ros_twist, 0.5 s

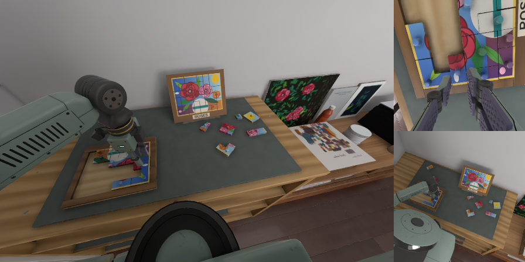R 512 127 72, 0 0 -100, 99 -13 0, 25. Base. Camera 233 -16 466, 67 -14 -73, -20 -98 0

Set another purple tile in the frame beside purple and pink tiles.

twist: {linear: {x: 0.071, y: -0.230, z: 0.023}, angular: {x: 0.01, y: 0.00, z: -0.36}}
gripper: {position: 0.028}
cmd_vel: {linear: {x: 0.000, y: 0.000}, angular: {z: 0.000}}
